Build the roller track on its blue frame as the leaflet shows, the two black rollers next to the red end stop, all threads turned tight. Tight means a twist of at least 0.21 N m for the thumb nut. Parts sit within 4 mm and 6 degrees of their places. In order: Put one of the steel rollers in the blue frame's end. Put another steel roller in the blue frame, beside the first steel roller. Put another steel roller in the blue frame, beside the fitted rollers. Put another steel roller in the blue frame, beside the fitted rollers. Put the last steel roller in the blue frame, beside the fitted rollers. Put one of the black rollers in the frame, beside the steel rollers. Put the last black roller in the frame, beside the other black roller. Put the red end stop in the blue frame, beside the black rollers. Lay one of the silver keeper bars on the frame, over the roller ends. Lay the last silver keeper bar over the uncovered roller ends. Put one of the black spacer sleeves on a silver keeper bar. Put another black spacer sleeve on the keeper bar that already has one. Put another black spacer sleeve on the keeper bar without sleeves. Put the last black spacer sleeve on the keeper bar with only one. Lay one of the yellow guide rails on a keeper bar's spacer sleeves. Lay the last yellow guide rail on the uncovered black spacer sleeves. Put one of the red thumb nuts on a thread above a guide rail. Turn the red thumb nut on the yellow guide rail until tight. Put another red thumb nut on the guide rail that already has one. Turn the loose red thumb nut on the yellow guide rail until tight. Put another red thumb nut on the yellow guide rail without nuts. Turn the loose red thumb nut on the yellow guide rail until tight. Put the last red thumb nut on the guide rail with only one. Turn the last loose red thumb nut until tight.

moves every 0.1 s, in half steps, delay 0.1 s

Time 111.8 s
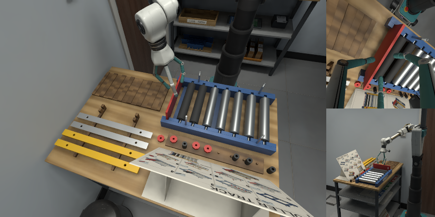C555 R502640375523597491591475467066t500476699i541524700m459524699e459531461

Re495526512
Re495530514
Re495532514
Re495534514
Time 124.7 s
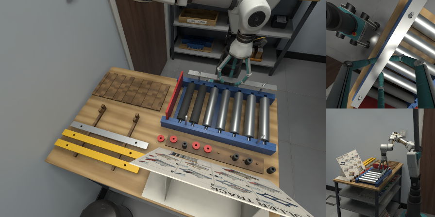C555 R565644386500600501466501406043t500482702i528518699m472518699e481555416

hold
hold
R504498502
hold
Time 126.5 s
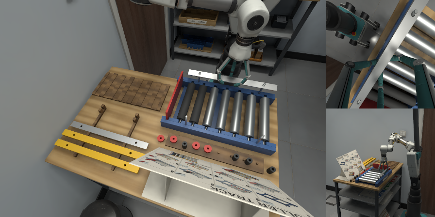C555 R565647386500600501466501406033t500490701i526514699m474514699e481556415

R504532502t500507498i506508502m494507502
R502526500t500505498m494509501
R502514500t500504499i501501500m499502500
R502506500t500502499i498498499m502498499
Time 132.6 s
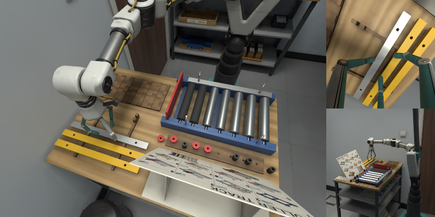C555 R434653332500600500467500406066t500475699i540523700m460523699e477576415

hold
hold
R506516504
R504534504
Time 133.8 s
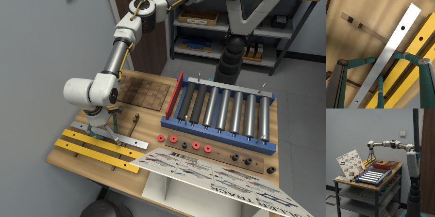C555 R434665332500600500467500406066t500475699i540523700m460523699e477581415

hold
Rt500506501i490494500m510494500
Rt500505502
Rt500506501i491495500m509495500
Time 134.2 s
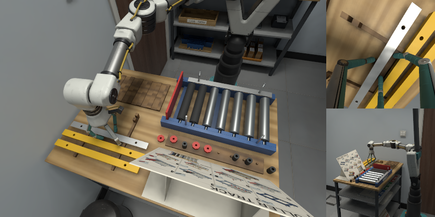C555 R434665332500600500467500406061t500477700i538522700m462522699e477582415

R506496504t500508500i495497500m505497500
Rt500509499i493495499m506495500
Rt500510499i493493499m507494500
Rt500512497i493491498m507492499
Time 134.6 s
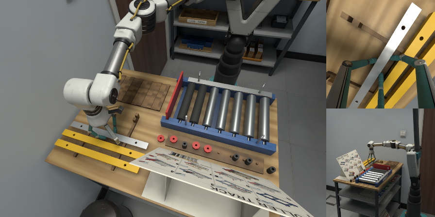C555 R434665332500600500467500406046t500482702i530519700m470519700e477581415

Rt500514496i494490497m506490498
Ri496489497m504489497
Rt500515496i497488498m501489498
hold
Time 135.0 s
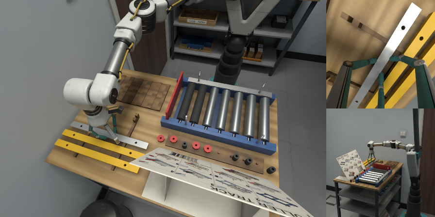C555 R434665332500600500467500406043t500482702i528518699m473518700e477581415

hold
R506474504
R506450504
R512414503
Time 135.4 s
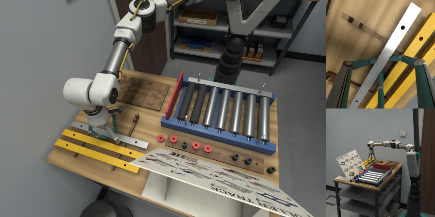C555 R434664332500600500467500405043t500481703i528517699m472517700e477581415

R524392502
R552390498e491446515
R583404495e488450521
R611432493e488458521
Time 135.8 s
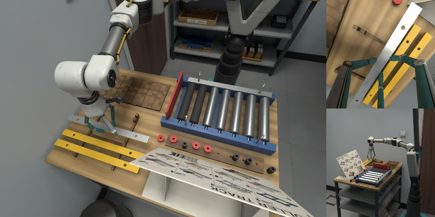C555 R439647332500600500467500406043t500481703i528517699m472517700e475574418

R627456489e495470514
R634472487
R636480488
R636482488
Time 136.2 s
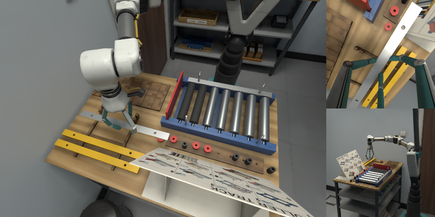C555 R460640330499600500467499406043t500481703i528517699m472517700e473567422

R636482488e515490483
R636480488e522484476
R634480487e526484472
R634480487e531486467
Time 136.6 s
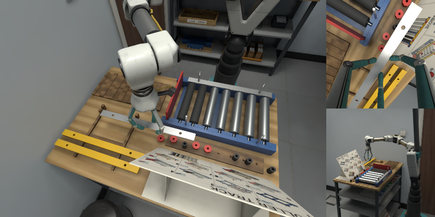C555 R483637327499600500467500406043t500481703i528517699m472517700e474564420

R636482488e533490467
R636482486e539488461
R634480485e544490458
R634480485e548488458
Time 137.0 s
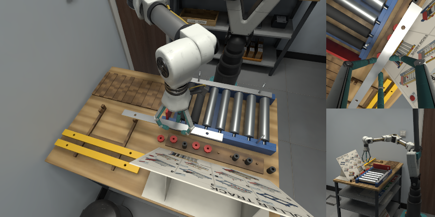C555 R505635325499600500467500406043t500481703i528517699m472517700e480561415

R636482488e552486458
R636482488
R636480488
R634482487
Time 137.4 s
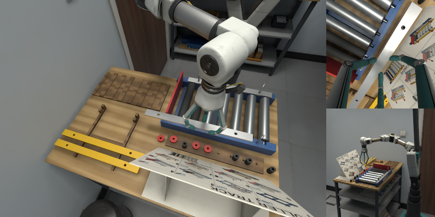C555 R528632322500600500467500406043t500481703i528517699m472517700e489558407

R625490489e566496455
R599506490e551500468
R565522495
R532524499
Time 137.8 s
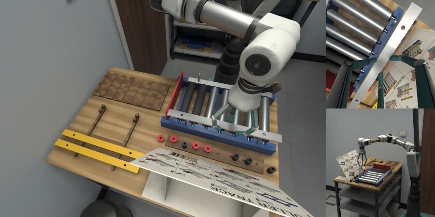C555 R548632320499600500467500406043t500481703i528517699m472517700e500557400

R512514501
hold
hold
hold
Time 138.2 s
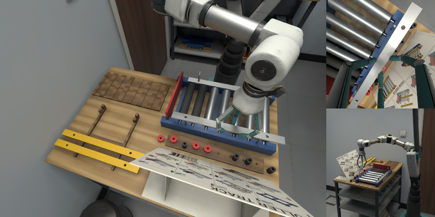C555 R551634320500600500467500406043t500481703i528517699m472517700e502558398

hold
hold
R500498500
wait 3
R502496500
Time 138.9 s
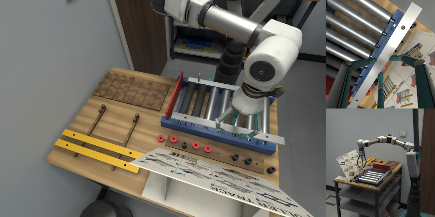C555 R550635320500600500467500406043t500481703i528517699m472517700e502558398

hold
R504498504
R509504517502500502500
R514510529502500504500
R514518527
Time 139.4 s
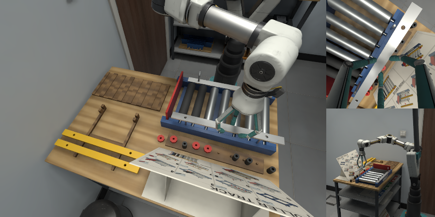C555 R550635320500600500467500405043t500481703i528517699m472517700e502558399

R510520519
R505522508502500502500
R504518502
R504512502
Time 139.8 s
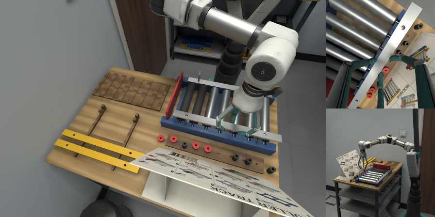C555 R552639324498600501467500406043t500481703i528517699m472517700e501560399

hold
hold
hold
hold
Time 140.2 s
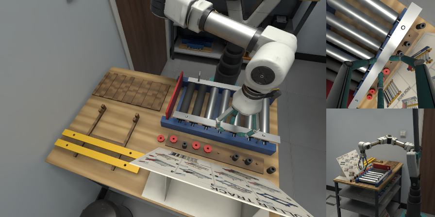C555 R552641324498600501467501406043t500481703i528517699m472517700e501561398

R502504500
R502512500
R502518502
R502518502
R502510502
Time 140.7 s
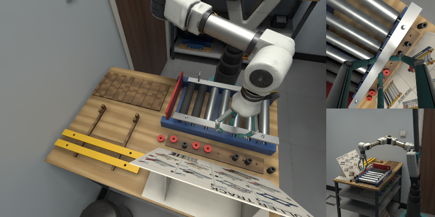C555 R552643324498600502467501406043t500481703i528517699m472517700e501562398

hold
hold
hold
R504514502e502506498
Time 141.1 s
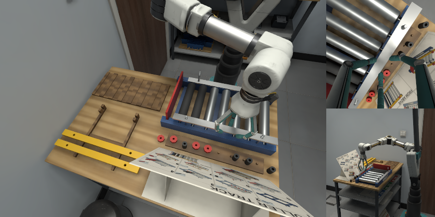C555 R552644324498600501467501406043t500481703i528517699m472517700e501563398

R504530502e502514496
R504544502e500522496
R502546500e501528494
R502538500e500522496
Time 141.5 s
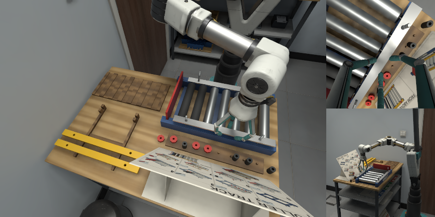C555 R552650324498600501467501406043t500481703i528517699m472517700e501564398

R502526500
R502512502
hold
hold
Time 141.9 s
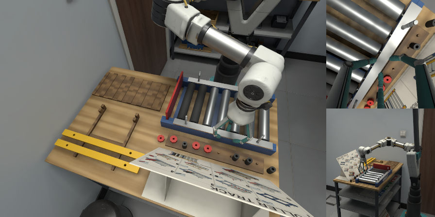C555 R552655324498600501467501405043t500481703i528517699m472517700e501567397

hold
Rt500494499i511506501m489506501
Rt500496498i512507501m488507501
Rt500496498i513507501m487507501
Rt500493499i509506499m492505499
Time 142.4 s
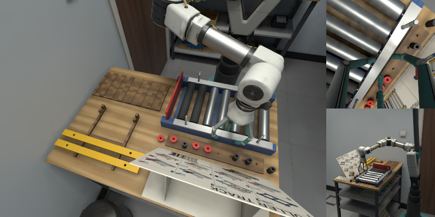C555 R552655324498600501467501406061t500477701i538522700m461522701e501567397

Rt500495500i502501499m498501499
Rt500499499m501499499
Rt500503499i497498500m503499500
Rm502499500
hold
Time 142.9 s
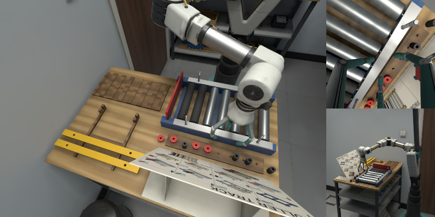C555 R552655324498600501467501406067t500475700i541524699m459524700e501567397

hold
R504480500
R508462495500496500500
R527460466498484498500
R548474434498472498500
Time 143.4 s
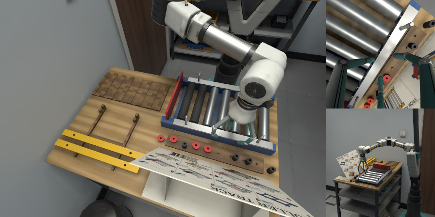C555 R552651323498600501468500405066t500475699i540524699m459524700e501566397

R566492405498466498500
R573502396498464498500t500501500
R566504409498470498500e630530453
R552504430498476498500
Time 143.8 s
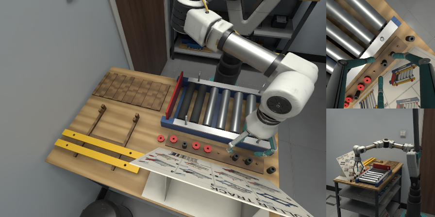C555 R563650308500600501488501401066t500475699i540524699m459524700e517569390

R530500458498486500500
hold
hold
hold
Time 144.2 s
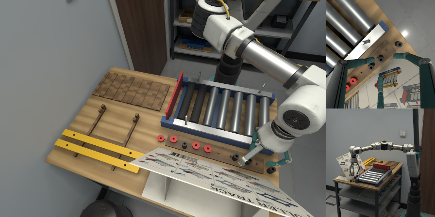C555 R568650300500600501496501400066t500476699i540524699m459524700e532572385

hold
Rt500502500i490494500m510494500
Ri491494500
Ri491495500m509495500
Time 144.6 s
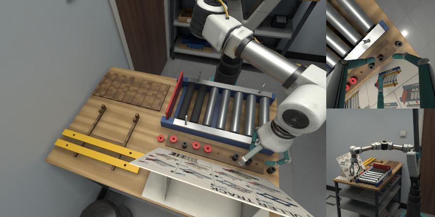C555 R568650300500600500496500400057t500477699i535520699m465520700e531572385

Ri492495500m509495500
Ri492495500m509495500
Ri492495500m509495500
Ri493496500
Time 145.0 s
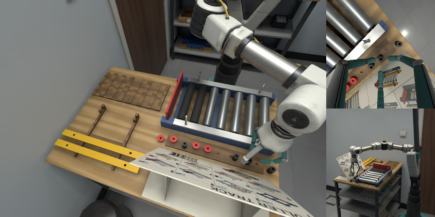C555 R568650300500600500496500400039t500478699i525514699m476514700e531572385

Rm503498500
Ri498499500
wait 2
R504516502
R504534502498498500500
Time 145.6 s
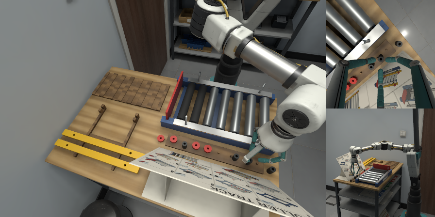C555 R568650300500600500496500400032t500478699i519511699m480511700e531572385

R504548502
R502548500
R504540502
R504530502
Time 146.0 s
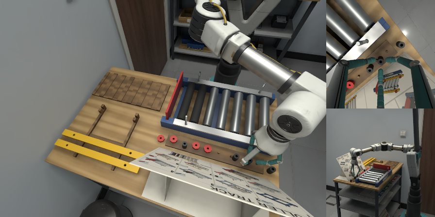C555 R568657300500600500497500400032t500478699i519511699m481511700e531576385

R504516502500500502500
hold
hold
R502498502
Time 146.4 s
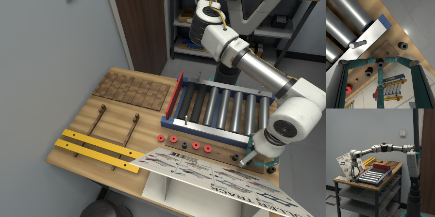C555 R568662300500600500497500400032t500478699i519511699m481511700e531578385

hold
Rt500503500i498499500m503498500
Rt500505500i496498500m505497500
Rt500505500i496498500
Rt500505500i496498500m505497500
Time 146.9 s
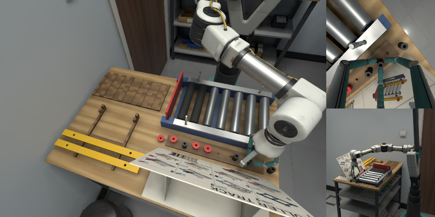C555 R568662300500600500497500400024t500482699i517509699m484509700e531578385

Rt500505500i496498500m505497500
Rt500505500i496498500m505497500
Rt500499500i496497500m501500500
Rt500505498i494496498m507496497
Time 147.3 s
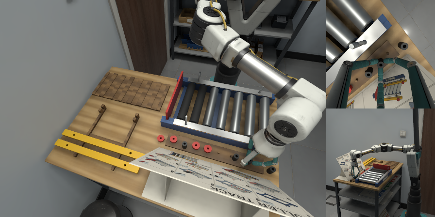C555 R568662300500600500497500400017t500486700i513508700m487507700e531578385

Rt500510496i488493495m514492494
Rt500511496
R502494502
R502480502m513492495
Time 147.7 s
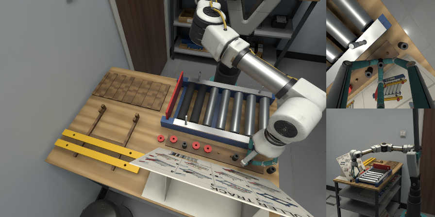C555 R568662300500600500497500400014t500487699i512507699m488507700e531578385

R502458502t500508498
R505426506m513491495e502458502
R511402515
R520386530
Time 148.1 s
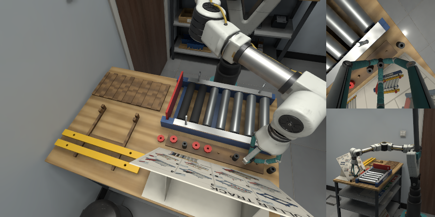C555 R568654300500600499497499400014t500487699i512506699m488507700e531575385

R528382543
R535386557t500509497i489496496e474434518
R541396564e478436518
R539416562e483448517
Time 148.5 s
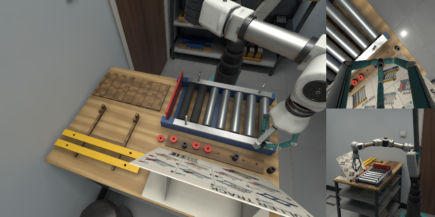C555 R573634308500600499497499400014t500487699i512507699m488507700e527563388

R534436549t500510497i487494495m515491494e491462513
R521462532t500509497i489495495m513492494
Ri489495496
hold
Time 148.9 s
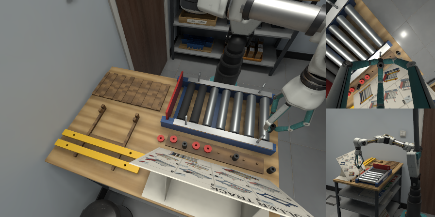C555 R578624315500600499497499400014t500487699i511507699m488507700e523555390

Ri490494496
hold
R502502502
R502516500
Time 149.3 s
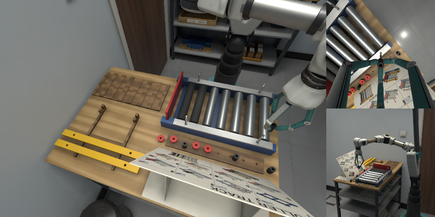C555 R578624316500600500497500400014t500487699i512507699m488507699e524555391

R502534500
R504546500
R504546502
R504538502
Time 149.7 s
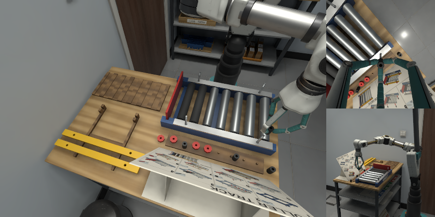C555 R578630315500600500497500400014t500487699i512507699m488507699e523557390

R502530502
R502524502
R502520500
hold
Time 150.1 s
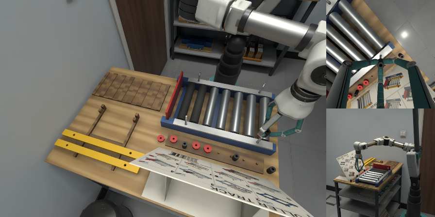C555 R578635315500600500497500400014t500487699i512507699m488507699e522561389

hold
hold
hold
R502514502e502504498
R502528502
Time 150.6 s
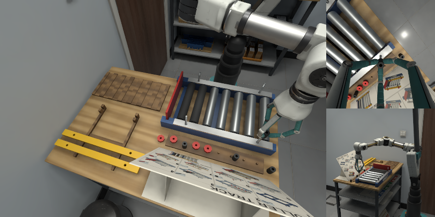C555 R578637315500600500497500400014t500487699i512507699m488507699e522561389

R502542502
R502542502
R502542504
R504538502
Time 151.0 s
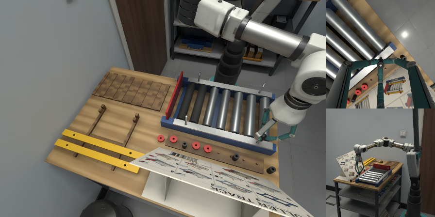C555 R578644315500600500497500400014t500487699i512507699m488507699e522564389

R502532502
R502526502
Rt499508498i489495496m514491495
hold
